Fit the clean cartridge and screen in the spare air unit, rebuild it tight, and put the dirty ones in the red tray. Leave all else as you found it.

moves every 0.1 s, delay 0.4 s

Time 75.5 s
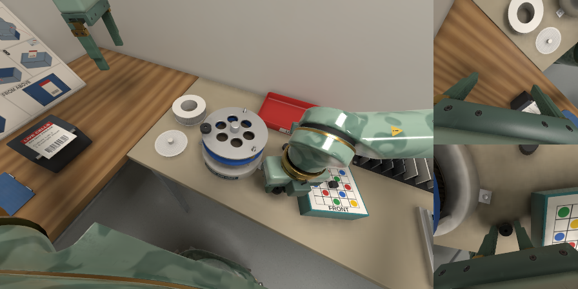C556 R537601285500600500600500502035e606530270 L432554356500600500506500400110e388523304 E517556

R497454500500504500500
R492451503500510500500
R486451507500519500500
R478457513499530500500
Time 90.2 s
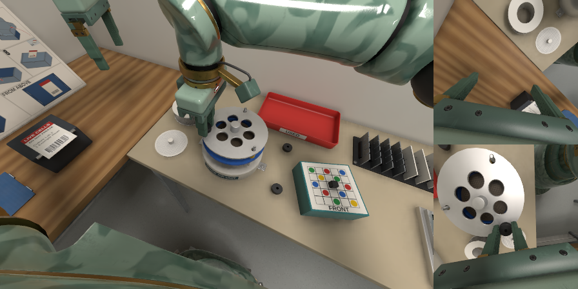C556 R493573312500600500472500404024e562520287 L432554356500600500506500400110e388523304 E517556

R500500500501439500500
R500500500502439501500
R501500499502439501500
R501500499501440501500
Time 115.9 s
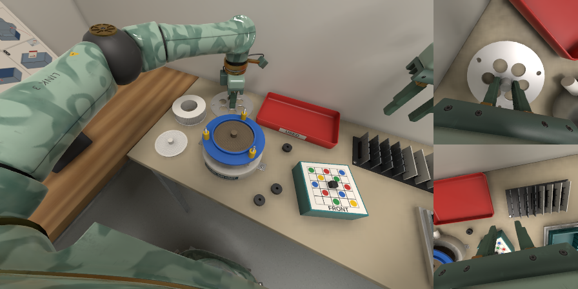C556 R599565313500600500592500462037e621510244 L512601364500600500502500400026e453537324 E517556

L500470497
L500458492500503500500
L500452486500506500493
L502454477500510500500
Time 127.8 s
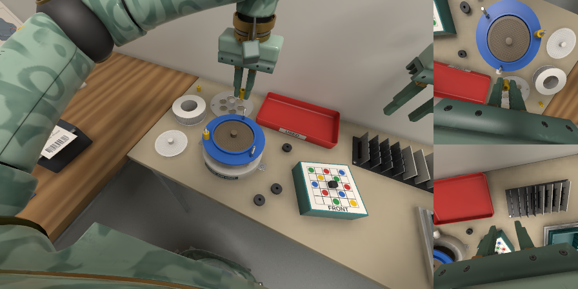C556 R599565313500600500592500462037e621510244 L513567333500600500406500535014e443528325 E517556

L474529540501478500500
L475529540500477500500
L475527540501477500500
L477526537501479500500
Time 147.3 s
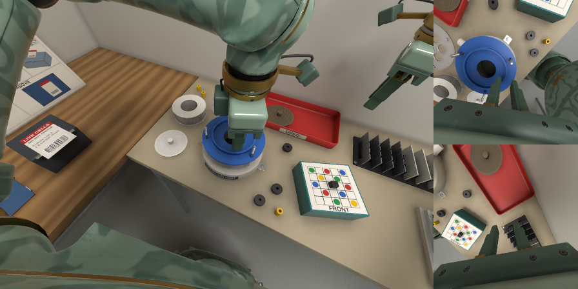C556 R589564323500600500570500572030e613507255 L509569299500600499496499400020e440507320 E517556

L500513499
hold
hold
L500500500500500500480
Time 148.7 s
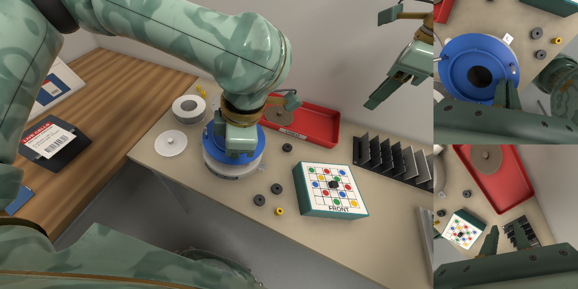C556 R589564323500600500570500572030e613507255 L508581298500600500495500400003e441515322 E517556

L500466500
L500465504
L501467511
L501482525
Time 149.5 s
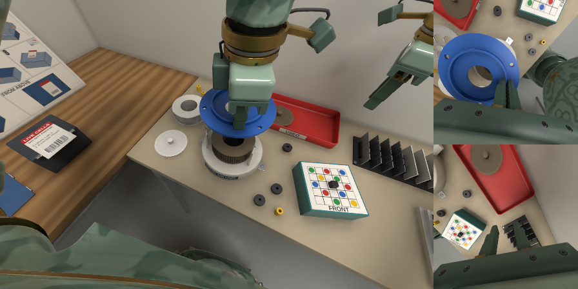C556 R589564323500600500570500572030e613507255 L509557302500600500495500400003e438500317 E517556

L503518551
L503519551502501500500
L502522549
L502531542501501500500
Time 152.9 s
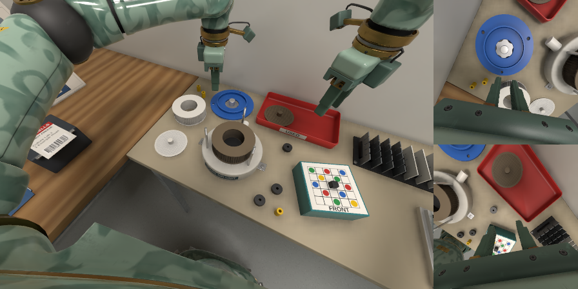C556 R560566319501600500586499550042e606506262 L496579362500600500492500400020e435528325 E517556

R450502493500514500500 L475482518
R458502493500512500500 L486489510
R468501495500509501500 L495496503
R481501497500505501500
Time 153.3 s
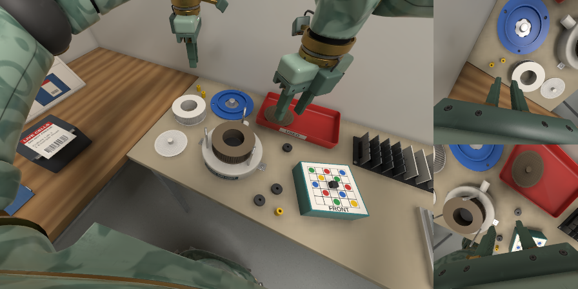C556 R537567316500600500595500532042e596507271 L479568374500600500492500400020e429523324 E517556

hold
hold
L500499499
L500499499
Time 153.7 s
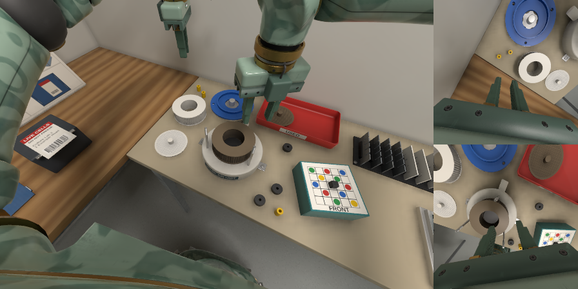C556 R522568314500600500599500517042e584508278 L474564378500600500492500400020e429522323 E517556

hold
R500504499
R501517500
R502529500
R501537500
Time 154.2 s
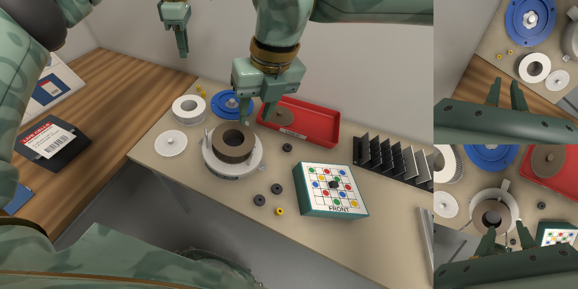C556 R520568314500600500599500516042e583508279 L474564378500600500492500400020e429522323 E517556

R500537500
R500529499
R500518499
R500507500
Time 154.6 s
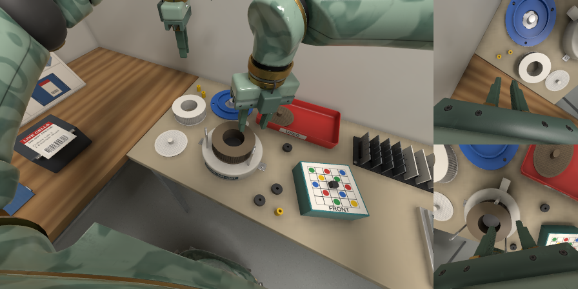C556 R521575314500600500599500516042e584512280 L474564378500600500492500400020e429522323 E517556

hold
hold
R500499499501500500482
hold
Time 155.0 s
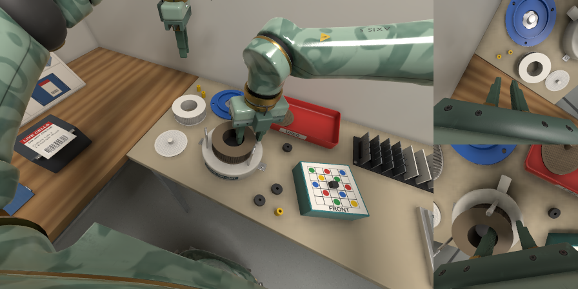C556 R521588314500600500599500516042e584519282 L474564378500600500492500400020e429521323 E517556

hold
hold
hold
R501500500500501500495
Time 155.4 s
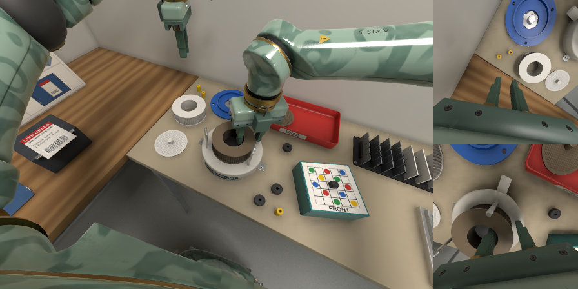C556 R521588314500600500599500516029e584519282 L474564378500600500492500400020e429521323 E517556

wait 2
R501484500
R501466500
R501451499
R500446498
R505445500500504500500
R513451502499509500500
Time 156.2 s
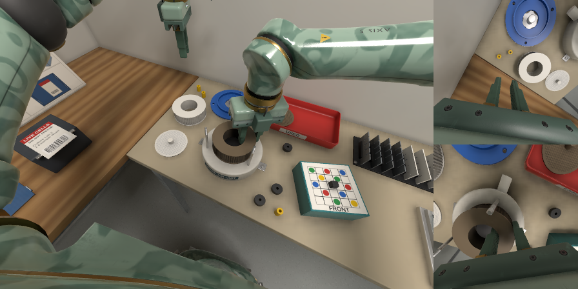C556 R521586314500600500599500516029e584518281 L474565378500600500492500400020e429521323 E517556

R528471505499518500500
R541492509500528500500
R548512511500533500500
R550523511500533500500
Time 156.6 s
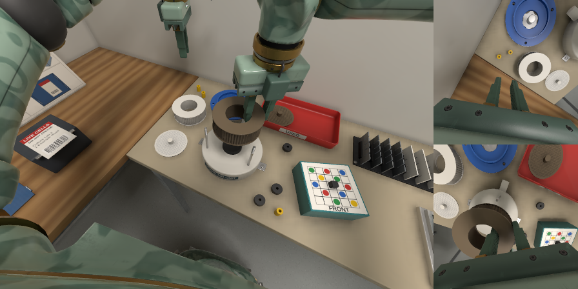C556 R522564315500600501599500513029e584506277 L474564378500600500492500400020e429522323 E517556

R549527511500533500500
R549526511500534499500
R549526511500534499500
R549527511500533500500
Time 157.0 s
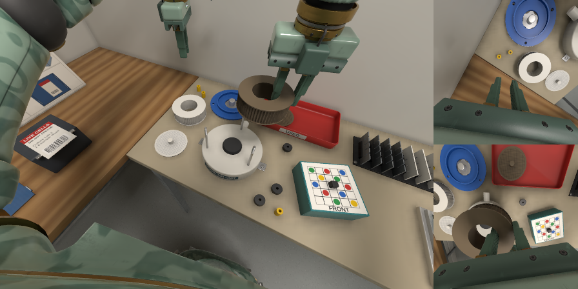C556 R537559318500600500597500477029e593504272 L474564378500600500492500400020e429522323 E517556

R550527511500534500500
R548525511500533500500
R541521509500527500500
R530516506500520500500
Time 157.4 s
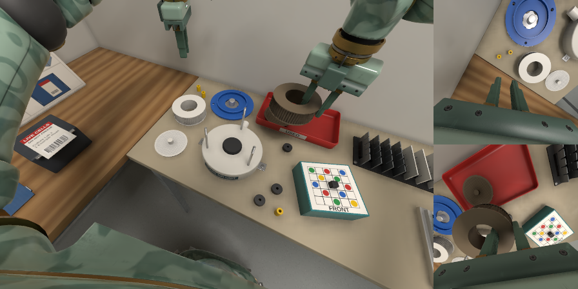C556 R556570322500600500578500438029e604512267 L474564378500600500492500400020e429521323 E517556

R516508503501511500500
R505502501501504499500
hold
hold
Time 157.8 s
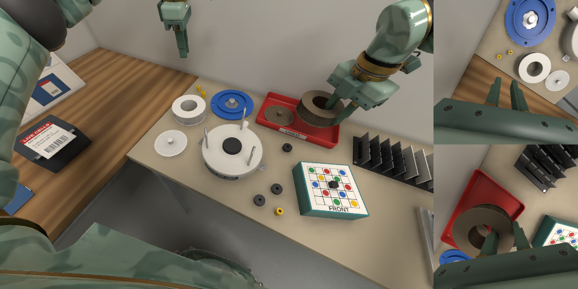C556 R578582327500600500536500407029e611520263 L474564378500600500492500400020e429521323 E517556

hold
hold
R496511498
R493522498
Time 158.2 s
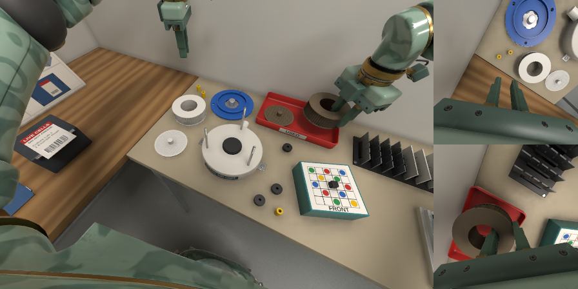C556 R583585328500600500526500403029e612522263 L474564378500600500492500400020e429521323 E517556

R495525498
R498520499500500501500
R499515499
R500510499
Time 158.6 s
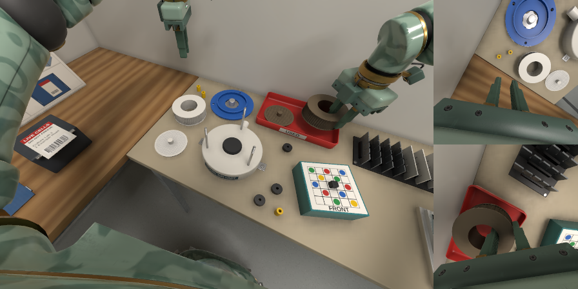C556 R582588328501600500526500404029e612523263 L474564378500600500492500400020e429521323 E517556

hold
hold
hold
R500500500
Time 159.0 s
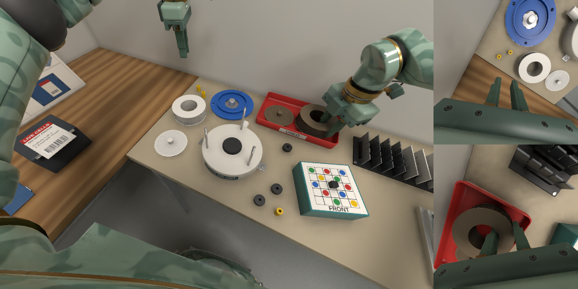C556 R580596328500600500526500404029e612528264 L474564378500600500492500400020e429521323 E517556

R500502500
R499503499
R500499499
hold
hold
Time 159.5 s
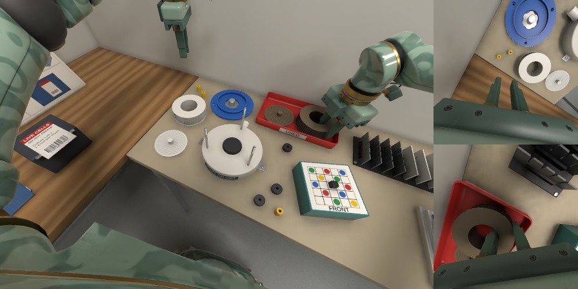C556 R581597328500600500526500404029e613529264 L474564378500600500492500400020e429521323 E517556

hold
hold
hold
R499499500500500500513
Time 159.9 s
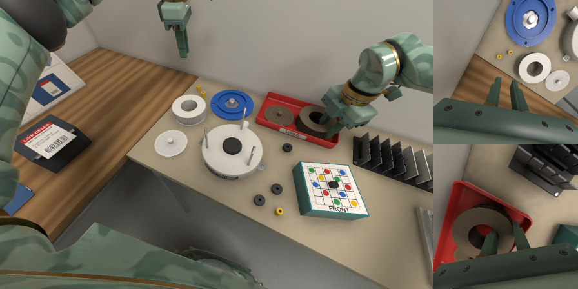C556 R581597327500600500527500404029e613529264 L474564378500600500492500400020e429522323 E517556

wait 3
R500498499 L500500499500500500522
R501487498 L500505491
R501471498 L500512480
R505456496 L499519469500501500500
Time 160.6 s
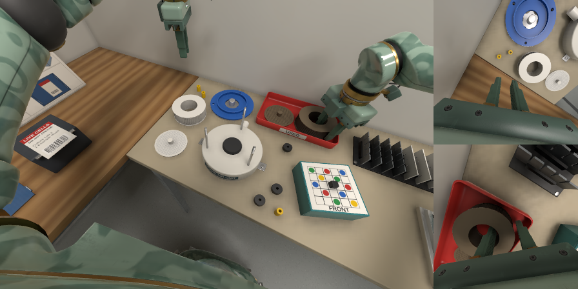C556 R581597328500600500526500404042e612529264 L474564378500600500492500400020e429521323 E517556

R510449494 L499523463
R518451490 L500525460500501500500
R524455487 L500526460499502500500
R525464487 L500526460
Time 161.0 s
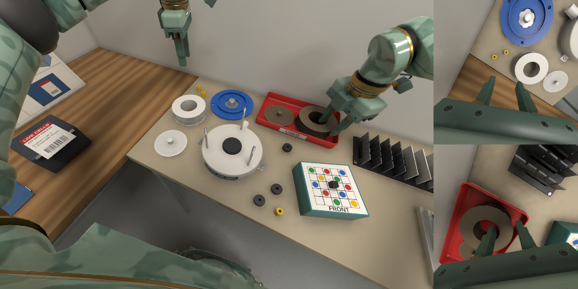C556 R581589327500600500526500404042e613526263 L474568372500600500492500400042e425523323 E517556

R522474489 L500525461499501500500
R514486493500500499500 L500521467
R506494497 L500516475500501500500
R501499499 L500509485
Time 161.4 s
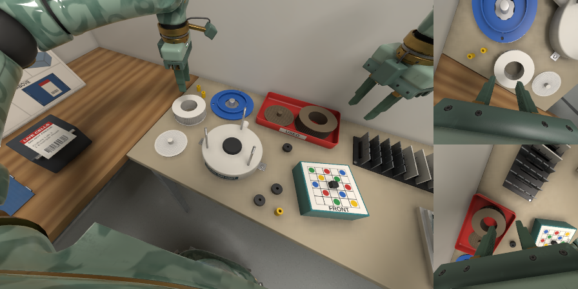C556 R589569323500600500526500403042e615515257 L474579356500600501489500401042e413527320 E517556

L500503494
hold
hold
L500512498
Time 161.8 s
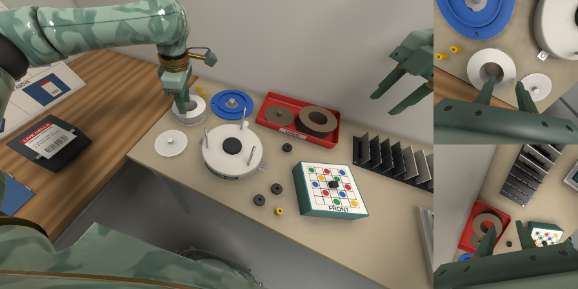C556 R594564321500600500526500403042e617512252 L474587344500600501488501401042e407531318 E517556

L500524496
L500526497
L500521499
L500511499
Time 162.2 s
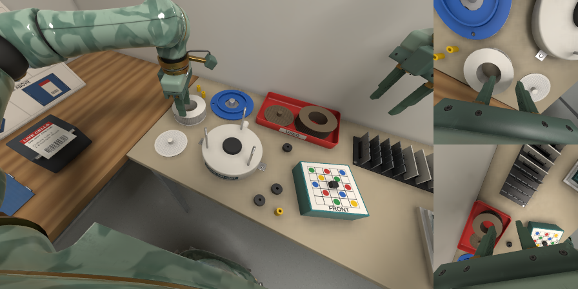C556 R594564321500600500526500403042e617512252 L474588343500600500488500401042e407532318 E517556

hold
hold
L500499500500500500482
L500500500
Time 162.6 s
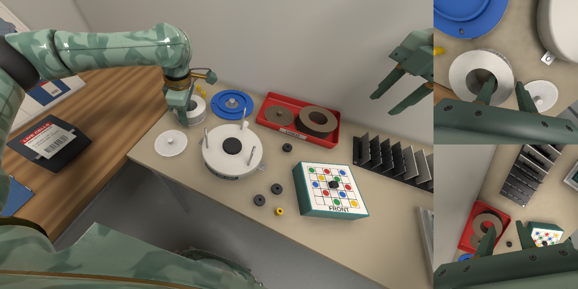C556 R594564321500600500526500403042e617512252 L474598342500600500488500401042e407537318 E517556

hold
hold
hold
L500500499500500500494
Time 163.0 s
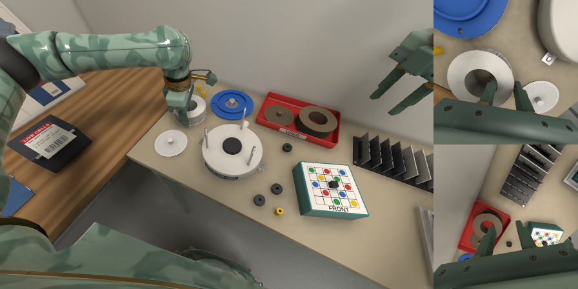C556 R594564321500600500526500403042e617512252 L474598342500600500488500401028e407538318 E517556

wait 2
L500485499
L501469498
L504455494
L508451489
L514453483
L520458477
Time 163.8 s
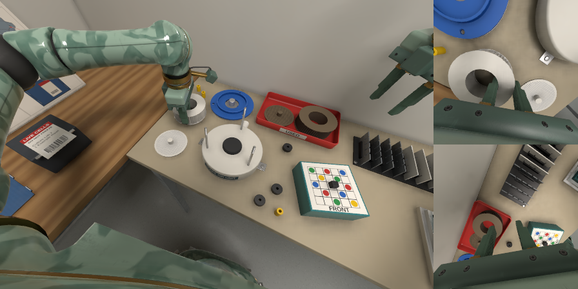C556 R594564321500600500526500403042e617512252 L474596341500600500488500401029e407536318 E517556

L525466470500501500500
L529472465
L531479462
L532484461499501500500
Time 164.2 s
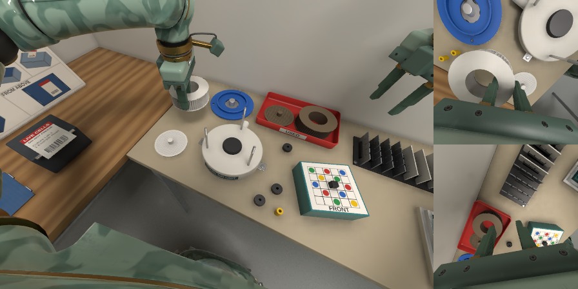C556 R594564321500600500526500403042e617512252 L479575336500600500488500401029e409525318 E517556

L532486460
L532488461
L530492463500501499500
L526497468
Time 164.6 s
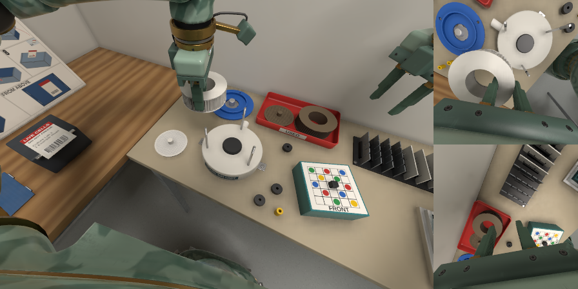C556 R594564321500600500526500403042e617512252 L491564322500600501487500401028e418514319 E517556

L517508479
L508516490
L502513497
hold
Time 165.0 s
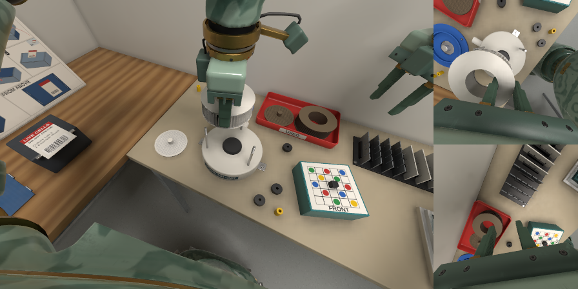C556 R594564321500600500526500403042e617512252 L503560308499600500486500401028e432506319 E517556

hold
hold
L500512500
L500526499
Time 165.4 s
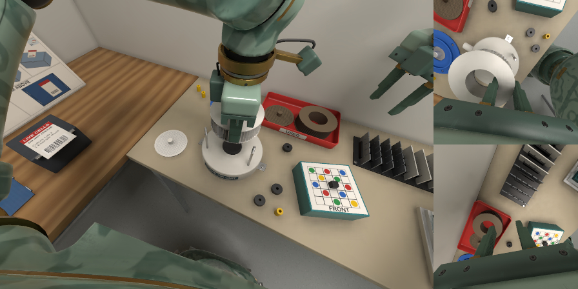C556 R594564321500600500526500403042e617512252 L507565302500600500486500401028e438507320 E517556

L500533499
L500532499
L499529499
L499525499
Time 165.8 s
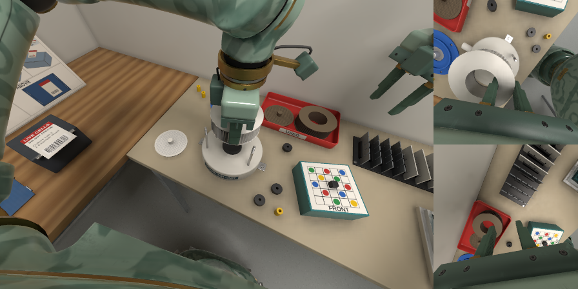C556 R594564321500600500526500403042e617512252 L508569302500600500486500401028e438508320 E517556

L500517500
L500512500
L500510500
L499510499
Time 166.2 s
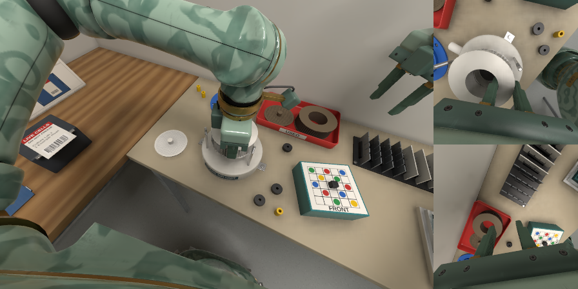C556 R594564321500600500526500403042e617512252 L507581301500600500486500401028e439517323 E517556

hold
hold
L500499500
hold
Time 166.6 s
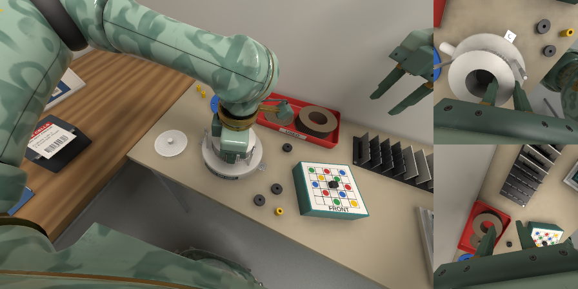C556 R594564321500600500526500403042e617512252 L507588301500600500486500401028e440522324 E517556

hold
hold
L500500499500500500513
hold
L499498499
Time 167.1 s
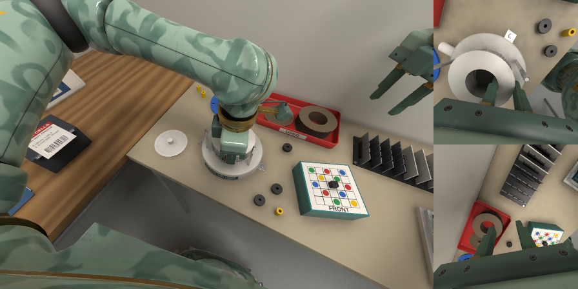C556 R594564321500600500526500403042e617512252 L507588301500600500486500401028e440522324 E517556

L499486499
L500471500
L501465507
L501470516500499500478
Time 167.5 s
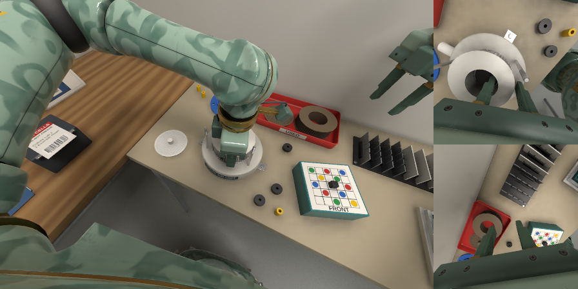C556 R594564321500600500526500403042e617512252 L508588301500600500486500401041e440522324 E517556

L502485531
L503499546500499500500
L504508554500498501500
L504510557
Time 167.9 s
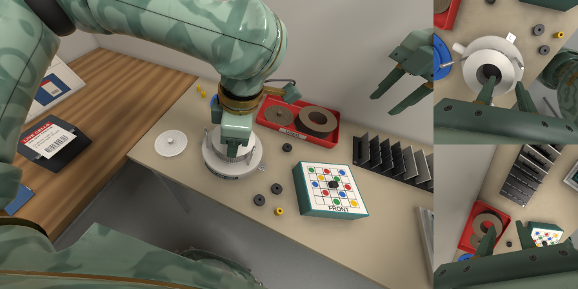C556 R594564321500600500526500403042e617512252 L508579303500600500486500401041e439516323 E517556

L504511557501498500500
L504511557501498499500
L504515551501498500500
L503522542502498500500
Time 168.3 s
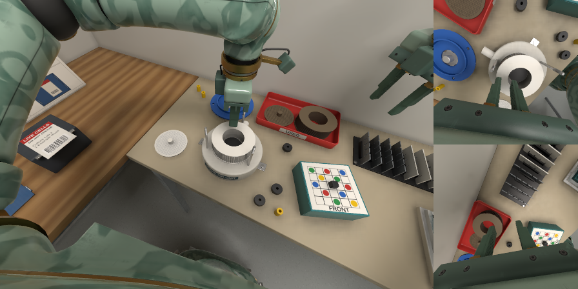C556 R594564321500600500526500403042e617512252 L509577323500600499488499401019e437517323 E517556

L502528526
L501531511
L500522502
hold
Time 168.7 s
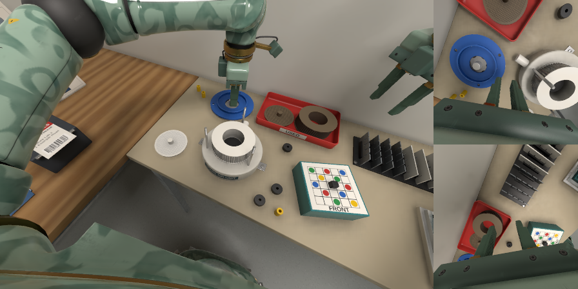C556 R594564321500600500526500403042e617512252 L511583346500600499491499400019e442525324 E517556

L500501499
L500500499
hold
L500506500
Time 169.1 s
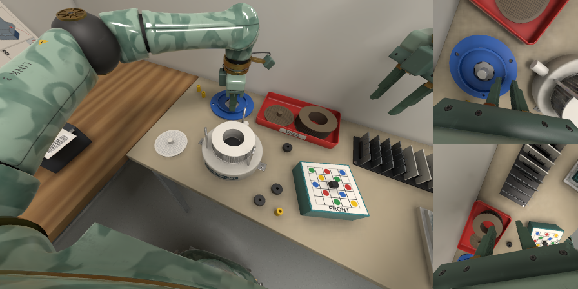C556 R594564321500600500526500403042e617512252 L511593351500600500491500400019e444533325 E517556

L500514500
L499517499
L499515499
L500509499
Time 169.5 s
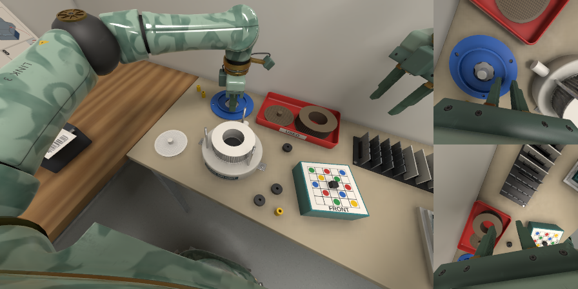C556 R594564321500600500526500403042e617512252 L511593351500600500492500400019e444533325 E517556

hold
L500500500
L499500500500500500480
hold
